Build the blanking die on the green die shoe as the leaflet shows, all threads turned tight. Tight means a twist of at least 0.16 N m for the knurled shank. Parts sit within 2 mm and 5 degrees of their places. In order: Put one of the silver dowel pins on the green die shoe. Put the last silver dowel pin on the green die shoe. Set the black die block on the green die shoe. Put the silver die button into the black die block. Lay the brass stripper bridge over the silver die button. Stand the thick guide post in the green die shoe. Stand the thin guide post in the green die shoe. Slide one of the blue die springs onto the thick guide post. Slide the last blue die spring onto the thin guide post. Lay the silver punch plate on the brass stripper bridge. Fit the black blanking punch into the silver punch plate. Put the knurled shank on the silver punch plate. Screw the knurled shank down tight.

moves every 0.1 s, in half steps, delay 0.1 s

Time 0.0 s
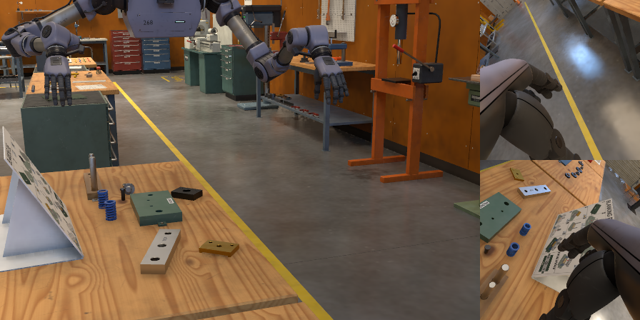C515 R364569708500600500530500405096t515488623i526605624m505606625r484606622l460602603e299528791 L571574727500600500470500595096t515512623i526395624m505394625r484394622l460398603e529557816

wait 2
Rr501490501l500498501
Rr504458494l505476507
Rr505437467l511447495
Rr503450447l512440467
Rr501479458l507463454
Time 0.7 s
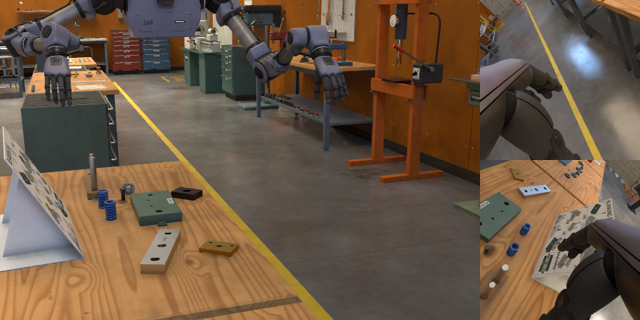C515 R364569708500600500530500405096t515488623i526605624m505606625r489549602l469559605e299528791 L571574727500600500470500595096t515512623i526395624m505394625r484394622l460398603e529557816

Rr500497480l501491466
Rr500499493l499502485
Rr500500495l500501494
B500500504
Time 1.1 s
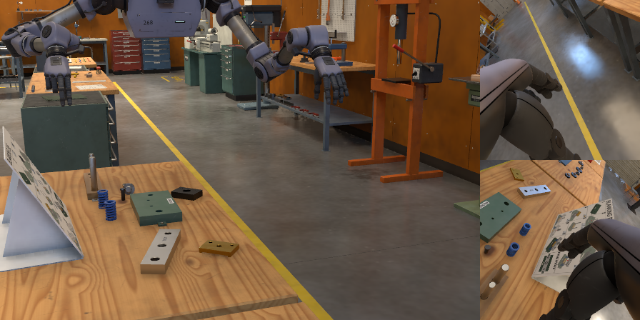C515 R364569708500600500530500405096t515488623i526605624m505606625r489539569l473538562e299528791 L571574727500600500470500595096t515512623i526395624m505394625r484394622l460398603e529557816

B501499513
B503498527
B504498540
B505498552
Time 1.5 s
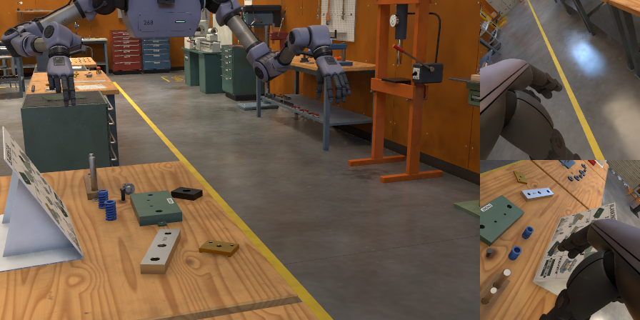C515 R370569704500600500535500406096t515488623i526605624m505606625r489540566l473538560e302528782 L576574734500600500465500594096t515512623i526395624m505394625r484394622l460398603e530557822

B505497564
B506496571
B507496577
B508496580
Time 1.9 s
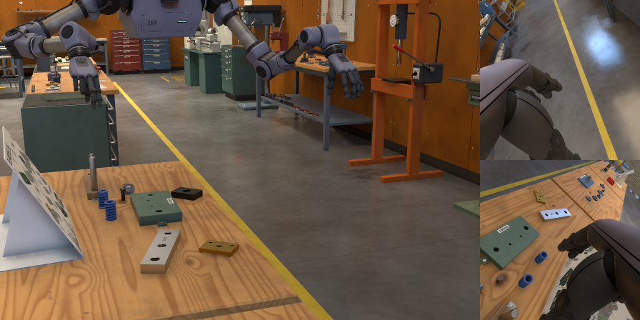C515 R395569694500600500552500414096t515488623i526605624m505606625r489540566l473538560e315528756 L591574761500600500449500586096t515512623i526395624m505394625r484394622l460398603e530557840

B507496579
B507496577
B507496573
B506497565
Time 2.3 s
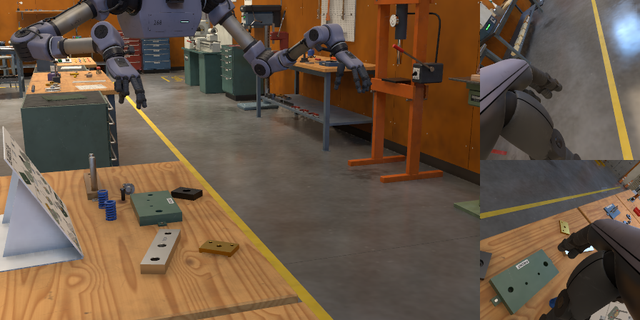C515 R427569687500600500569500428096t515488623i526605624m505606625r489540566l473538560e335528730 L604574797500600500431500572096t515512623i526395624m505394625r484394622l460398603e526557860

B505497555
B504498544
B503498531
B502499519
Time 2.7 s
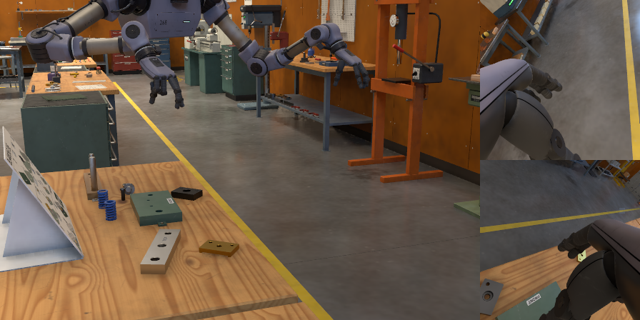C515 R449569687500600500580500439096t515488623i526605624m505606625r489540566l473538560e350528717 L607574822500600500421500561096t515512623i526395624m505394625r484394622l460398603e522557871

hold
hold
hold
hold
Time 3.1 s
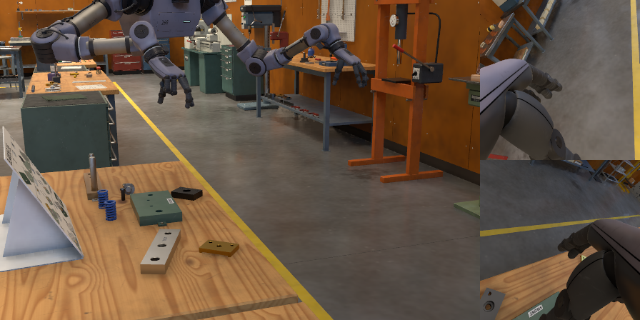C515 R452569687500600500581500441096t515488623i526605624m505606625r489540566l473538560e351528716 L608574825500600500419500559096t515512623i526395624m505394625r484394622l460398603e521557872

hold
B497499503
B487495514
B472488529
B458482543
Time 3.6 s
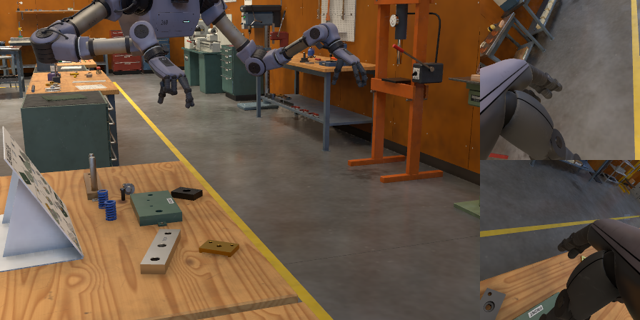C515 R453569688500600500582500443096t515488623i526605624m505606625r489540566l473538560e350528715 L605573830500600500418500557096t515512623i526395624m505394625r484394622l460398603e514557877

B451479550
B450478552
B458481544
B469486533
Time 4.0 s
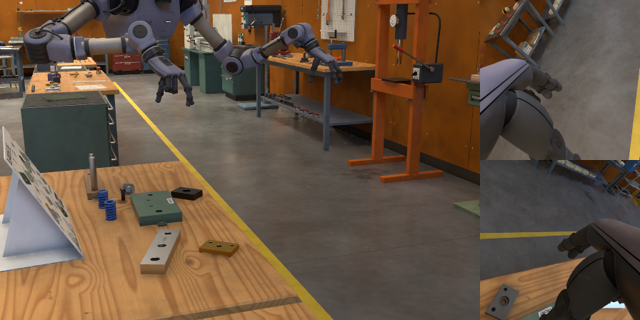C515 R450569698500600500589500455096t515488623i526605624m505606625r489540566l473538560e345528710 L581574860500600500411500545096t515512623i526395624m505394625r484394622l460398603e486557893

B484494517
hold
hold
hold
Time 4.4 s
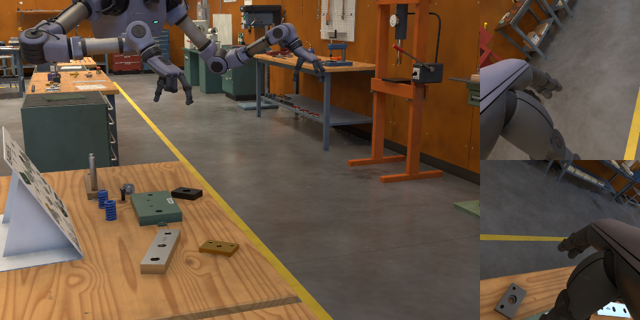C515 R450569701500600500591500459096t515488623i526605624m505606625r489540566l473538560e345528709 L573574868500600500409500541096t515512623i526395624m505394625r484394622l460398603e479557896

hold
hold
hold
B501501498
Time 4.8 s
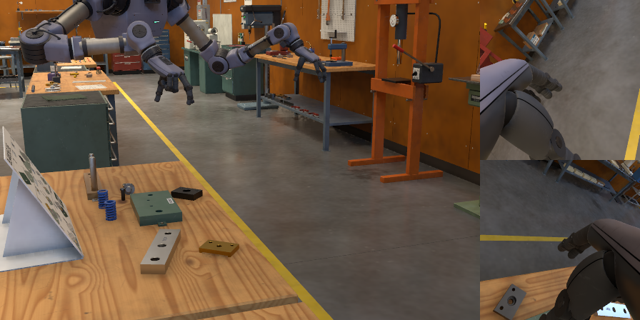C515 R450569701500600500591500459096t515488623i526605624m505606625r489540566l473538560e345528709 L574574868500600500409500541096t515512623i526395624m505394625r484394622l460398603e480557896

B505505490
B510510477
B517517463
B523522450
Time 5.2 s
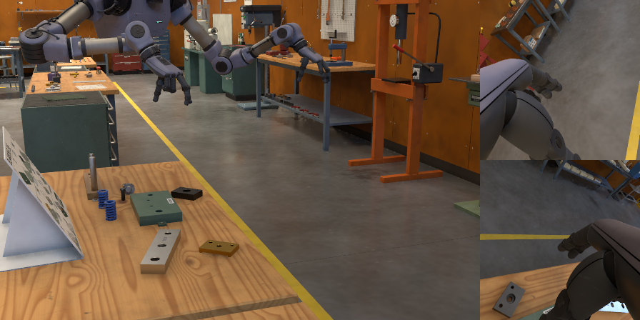C515 R447569700500600500589500454096t515488623i526605624m505606625r489540566l473538560e343528713 L580574859500600500411500547096t515512623i526395624m505394625r484394622l460398603e488557893

B529527439
B533530431
B535533426
B537534422
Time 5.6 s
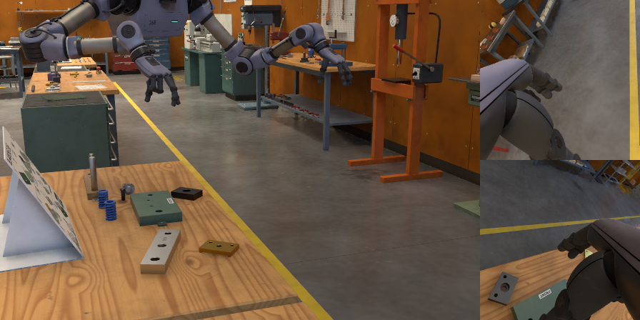C515 R438569697500600500578500438096t515488623i526605624m505606625r489540566l473538560e338528730 L599574829500600500422500562096t515512623i526395624m505394625r484394622l460398603e515557879

B538535420
B538533422
B536532426
B532529434
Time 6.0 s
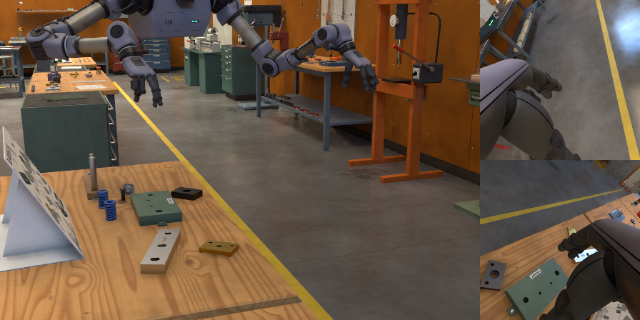C515 R427569696500600500562500422096t515488623i526605624m505606625r489540566l473538560e337528751 L613574789500600500438500578096t515512623i526395624m505394625r484394622l460398603e542557857

B526525443
B521520455
B515514467
B508508482
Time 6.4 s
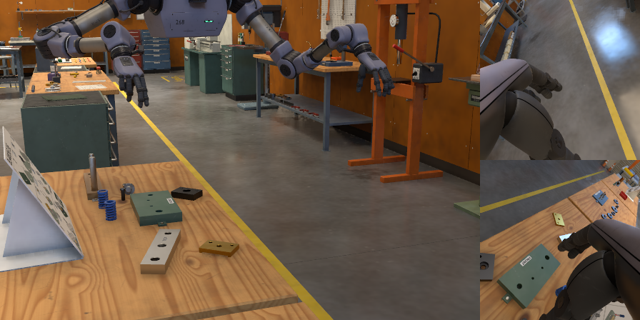C515 R421569697500600500551500414096t515488623i526605624m505606625r489540566l473538560e339528764 L618574763500600500449500586096t515512623i526395624m505394625r484394622l460398603e556557840

hold
hold
hold
hold
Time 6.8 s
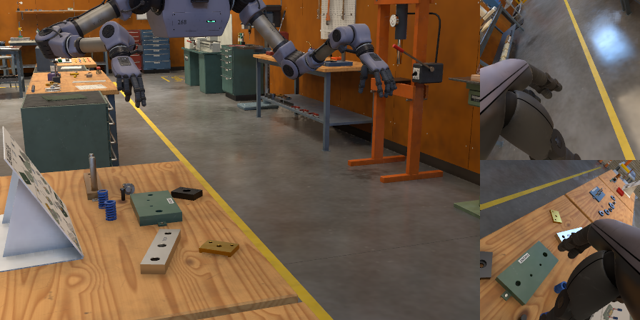C515 R419569697500600500550500414096t515488623i526605624m505606625r489540566l473538560e339528765 L617574761500600500450500587096t515512623i526395624m505394625r484394622l460398603e557557839

hold
R489508498500510500500t500503501i500497501m500497500
R476518497500522500500t500506501i499494501m500493500
R462530498500536500500t500509501i499491501m500491500
R454538496500544500500t500510501i499490500m500490500
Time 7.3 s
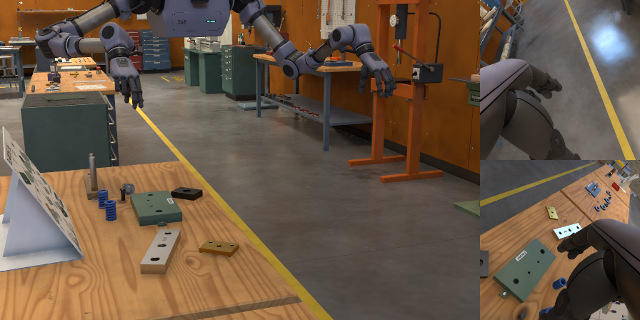C515 R416572697500600500541500409093t515492624i525600626m505601625r489540566l473538560e338528767 L617574761500600500450500587096t515512623i526395624m505394625r484394622l460398603e557557839

R445546495500552500500t500510500i499490500m500489500
R436552494500560500500t500511500i499490500m500489500
R429554497499564502500t500511500i499490500m500489500
R432556501501564503500t500511500i499490500m500489500
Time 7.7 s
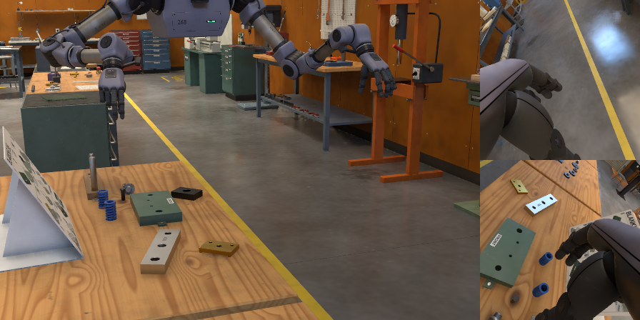C515 R405581696501600500504500400067t515506625i524587626m505588625r489540566l473538560e342540776 L617574761500600500450500587096t515512623i526395624m505394625r484394622l460398603e557557839

R436558510501564503500t500511500i499490500m500489500
R439560520499562502500t500510500i499489500m500489500
R444560532499564502500t500509500i499489500m500489500
R450560540500564500500t500510500i499494500m500493500
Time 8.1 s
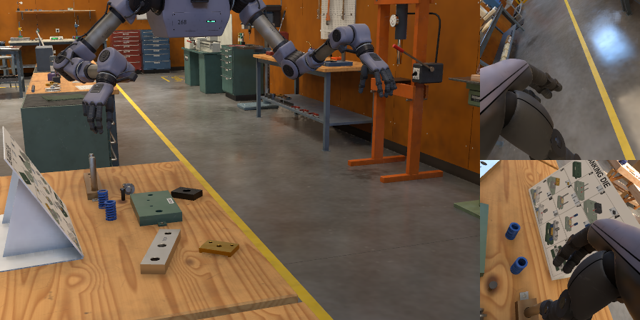C515 R392593698500600500459500409040t515519625i523574626m505574625r489540566l473538560e350553786 L617574761500600500450500587096t515512623i526395624m505394625r484394622l460398603e557557839

R460556548500564500500t500508500i499494500m500495500
R464556556501564503500t500504500m500496500
R468556558501564503500t500502499i500497499m500498499
R472558555502562501500t500509498i500494499m500495499r500500498l500500498
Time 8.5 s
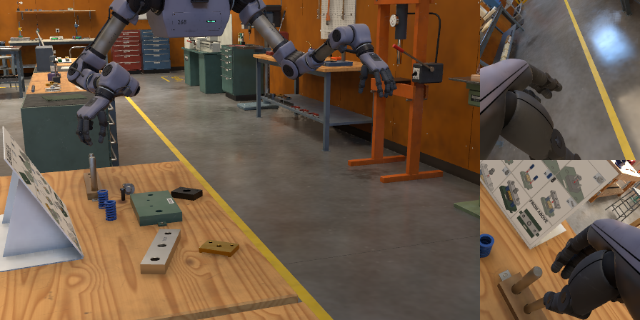C515 R383605709500600500423500436024t515527625i522566626m505566625r489540566l473538560e360562796 L617574761500600500450500587096t515512623i526395624m505394625r484394622l460398603e557557839

R474556547500556500500t500501500i500499500m500499500r500500499l500500499
R480554542500552500500i500501500r500500501
R487550530502544501500r500500501l500500501
R491544518502536501500m500501500
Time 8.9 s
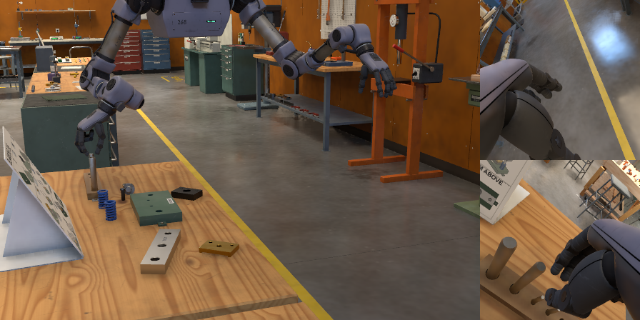C515 R378616718501600500405501470020t515529624i522565625m505565625r489540566l473538559e367566800 L617574761500600500450500587096t515512623i526395624m505394625r484394622l460398603e557557839

R495538509502526501500
R497532505500516500500
R499518502500508500500
R500506500
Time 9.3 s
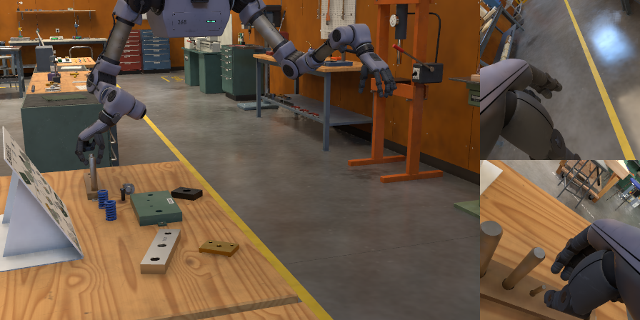C515 R377624720500600500401500487022t515528624i522565625m505565625r489540566l473538559e371568799 L617574761500600500450500587096t515512623i526395624m505394625r484394622l460398603e557557839

hold
hold
R500514496t500501500i500499500m500499500
R500526493t500505499r500500499
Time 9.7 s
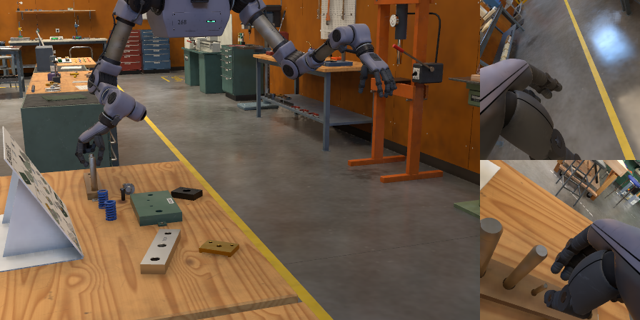C515 R377624720500600500401500487022t515528624i522565625m505565625r489540566l473538559e372569799 L617574761500600500450500587096t515512623i526395624m505394625r484394622l460398603e557557839

R500532496499500502500t500502500r500501500
R501532498t500501500r500500501
R500526500t500504499i500498499m500498499r500500499l500500499
R500518500t499500500i500499500m500499500r500499500l500499500
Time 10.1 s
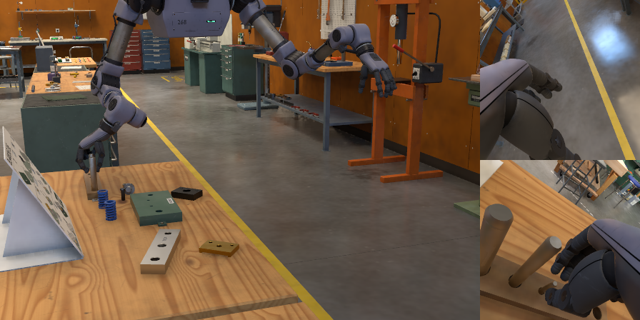C515 R377631719500600500401500487018t515531624i522564625m505564625r489540566l473538559e375570799 L617574761500600500450500587096t515512623i526395624m505394625r484394622l460398603e557557839

R500510500t500501500l500499500
R500504500t500504499i500499500m500499500r500500498l500500499
Rt501506498i500498499m500497499r500500497l500500497
Rt500499500i500499500m500499500r500500501l500501501
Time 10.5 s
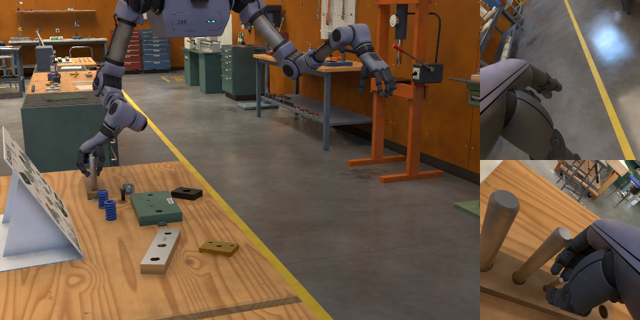C515 R377633719500600500401500487013t515534623i522563625m505563625r489540565l473537559e376570799 L617574761500600500450500587096t515512623i526395624m505394625r484394622l460398603e557557839

Rt500500502i500498501m500497501r500500502
Rt500499502m500497501
Rt500503500i500496500m500496500
Rt500505500i499494500m500495500
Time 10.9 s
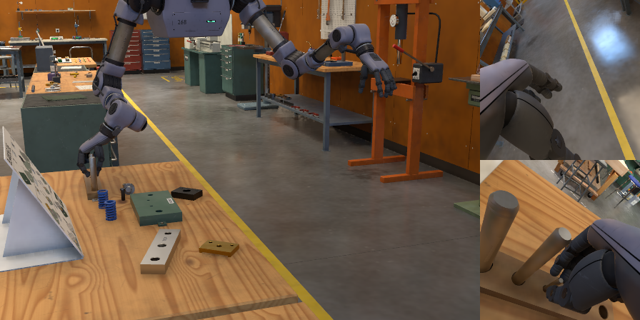C515 R377632719500600500401500487010t515535625i522561626m505559625r489540566l473538560e376570799 L617574761500600500450500587096t515512623i526395624m505394625r484394622l460398603e557557839

Rt500505500m500495500
Rt500504500i500495500m500495500
Rt500500499i499494500m500495500
Rt500505498i500497499m500499499l500500499
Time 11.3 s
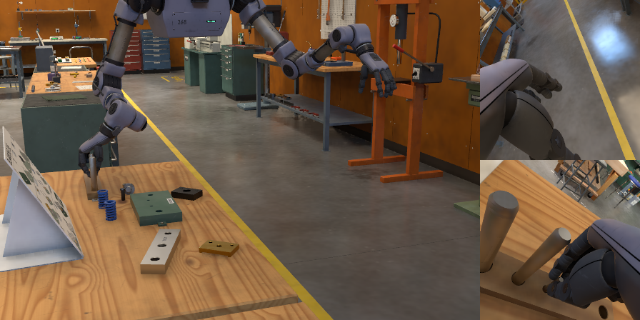C515 R377632719500600500401500487001t515538625i521556626m505554626r489540566l473538560e376570799 L617574761500600500450500587096t515512623i526395624m505394625r484394622l460398603e557557839

Rt501509497i500497498m500499498r500500497l500500497
R500498500i500499498
R500490500t501509498i500496499m500497499r500500497l500500497
R500480500t501507498i500495498r500500497l500500498
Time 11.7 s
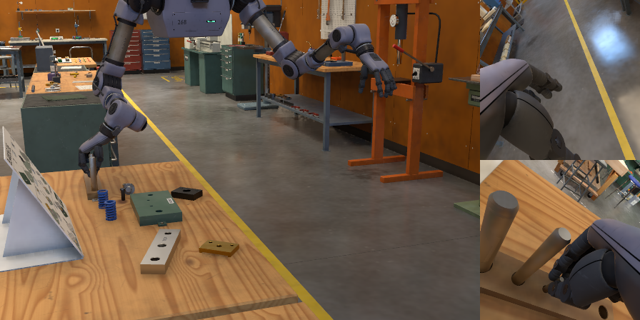C515 R377632719500600500401500487000t515541624i521556625m505555625r489540563l473538557e376570799 L617574761500600500450500587096t515512623i526395624m505394625r484394622l460398603e557557839

R500468500l500500498
R500462500m500496498r500500497l500500498
R501460498
R500466500i500496499r500501498l500501498
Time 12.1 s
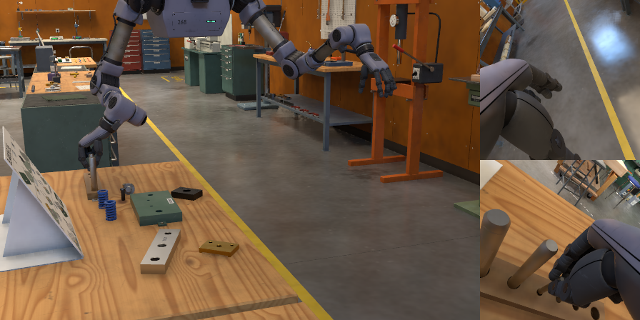C515 R377626719500600499401500487000t515541624i521555625m505554625r489540560l473538555e372569799 L617574761500600500450500587096t515512623i526395624m505394625r484394622l460398603e557557839

R500480500
hold
Rt500507498r500501499l500501499
hold
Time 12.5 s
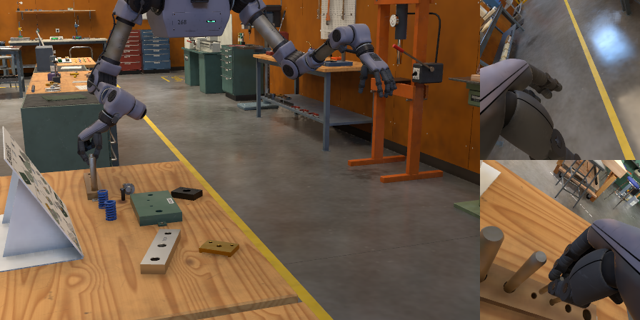C515 R377622719500600500401500487000t515541624i521555626m505554625r488541558l473539553e371568798 L617574761500600500450500587096t515512623i526395624m505394625r484394622l460398603e557557839

R500496500502498501500
R500478500502494501500
R502454497500490500500
R504430493498484499500
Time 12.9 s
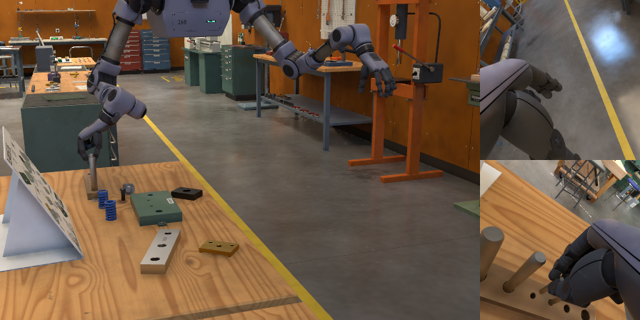C515 R377619719499600500401499484000t515541624i521555626m505554625r488542558l472540552e369567798 L618574761500600500450500587096t515512623i526395624m505394625r484394622l460398603e557557839

R513414487500480500500
R523406474499476502500
R536408459499474502500
R553428443500474500500
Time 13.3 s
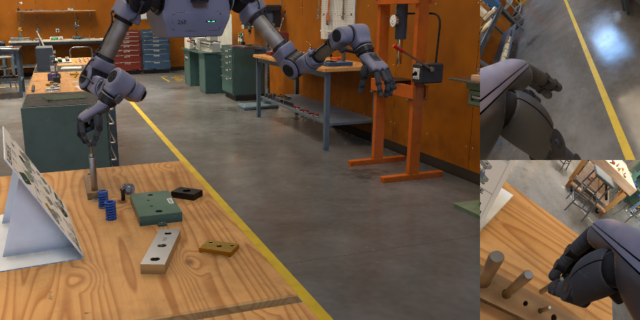C515 R381602715499600499405499470000t515541624i521555626m505554625r488542558l472540552e365565793 L617574761500600500450500587096t515512623i526395624m505394625r484394622l460398603e557557839

R566446428500474500500
R574472419499474502500
R575490417499474502500
R577500414499472502500
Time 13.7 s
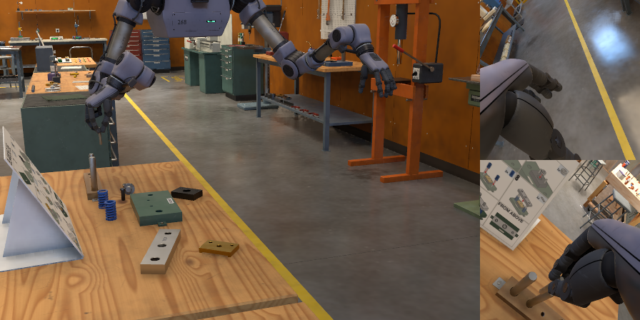C515 R394592700498600499412498452000t515541624i521555626m505554625r488542558l472540552e385571781 L617574761500600500450500587096t515512623i526395624m505394625r484394622l460398603e557557839

R576502415499472502500
R576502415499474502500
R578500416497474501500
R579500415497472501500
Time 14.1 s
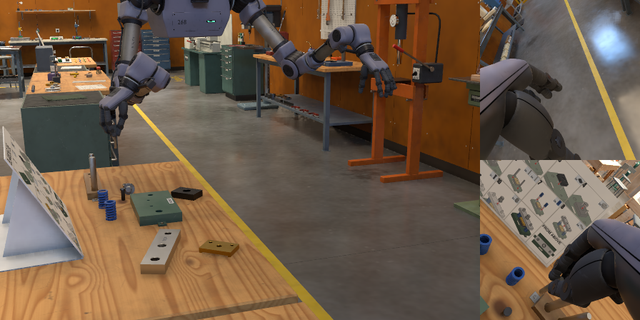C515 R410592683497600499423497437000t515541624i521555626m505554625r488542558l472540552e404571770 L617574761500600500450500587096t515512623i526395624m505394625r484394622l460398603e557557839

R576504415497474501500
R575512417497474501500
R574522419497474501500
R565546430497474501500
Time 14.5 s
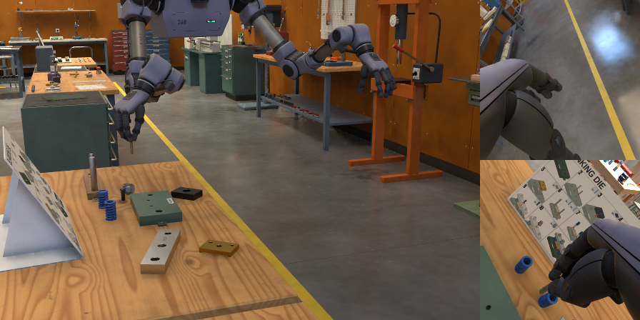C515 R426593666497600498436496423000t515541624i521555626m505554625r488542558l472540552e418566759 L617574761500600500450500587096t515512623i526395624m505394625r484394622l460398603e557557839

R556572438497472501500
R540592456498474499500
R525596473497476498500
R513594487497478498500
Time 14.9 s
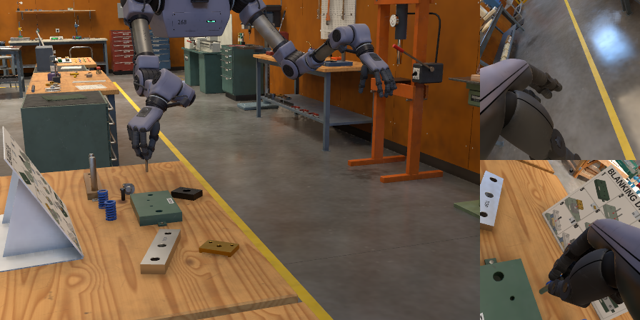C515 R436607654497600497451496413000t515541624i521555626m505554625r488542558l472540552e424562755 L618574761500600500450500587096t515512623i526395624m505394625r484394622l460398603e557557839

R506580494497482501500
R501562498497488501500
R500546500498494499500
R499526502i500495498m500498499
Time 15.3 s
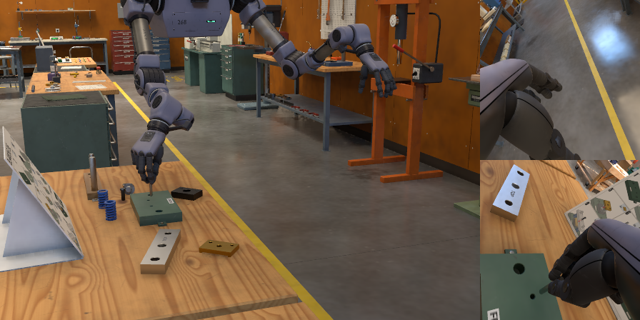C515 R438622652496600495462494408000t515541624i521555626m505554625r488542558l472540552e424562754 L617574761500600500450500587096t515512623i526395624m505394625r484394622l460398603e557557839

R497510501
hold
hold
R498506499
